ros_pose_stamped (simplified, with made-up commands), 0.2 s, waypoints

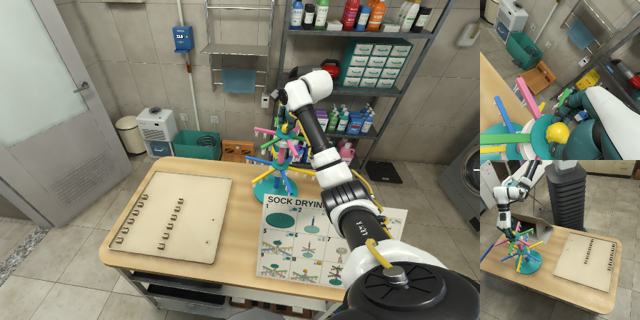R 546 -515 362, 0 0 -100, 94 -33 0, 22, tips 11 27 124, 24 62 125, 7 66 125, -10 43 56, -22 41 51. Base. Head -30 42. Camera 65 -46 790, 64 -37 -67, -50 -87 0
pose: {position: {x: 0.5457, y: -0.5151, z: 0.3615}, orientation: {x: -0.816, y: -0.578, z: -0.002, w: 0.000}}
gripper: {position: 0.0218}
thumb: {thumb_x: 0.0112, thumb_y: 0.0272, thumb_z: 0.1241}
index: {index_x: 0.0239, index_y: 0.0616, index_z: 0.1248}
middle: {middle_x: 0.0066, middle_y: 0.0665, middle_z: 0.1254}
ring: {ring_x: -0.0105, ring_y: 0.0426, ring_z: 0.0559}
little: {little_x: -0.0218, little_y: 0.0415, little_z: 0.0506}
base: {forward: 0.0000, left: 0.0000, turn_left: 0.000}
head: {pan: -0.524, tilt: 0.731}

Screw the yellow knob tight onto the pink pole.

pose: {position: {x: 0.5449, y: -0.5179, z: 0.3623}, orientation: {x: -0.820, y: -0.573, z: 0.001, w: 0.001}}
gripper: {position: 0.0080}
thumb: {thumb_x: 0.0137, thumb_y: 0.0312, thumb_z: 0.1232}
index: {index_x: 0.0232, index_y: 0.0606, index_z: 0.1238}
middle: {middle_x: 0.0066, middle_y: 0.0645, middle_z: 0.1244}
ring: {ring_x: -0.0108, ring_y: 0.0426, ring_z: 0.0559}
little: {little_x: -0.0210, little_y: 0.0406, little_z: 0.0512}
base: {forward: 0.0001, left: 0.0001, turn_left: 0.000}
